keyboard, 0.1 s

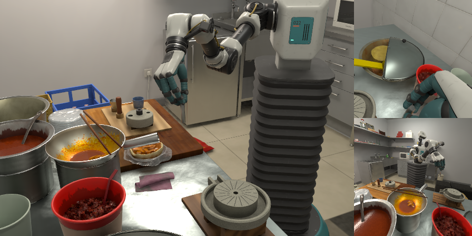R 7 366 930, 29 93 -23, -63 0 -78, 4, tips 15 35 124, 24 54 126, 6 56 125, -10 42 59, -22 40 53. Base. Camera 719, -1 41 91, 100 1 0

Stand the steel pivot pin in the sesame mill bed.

> x4 B 1 3 2.3
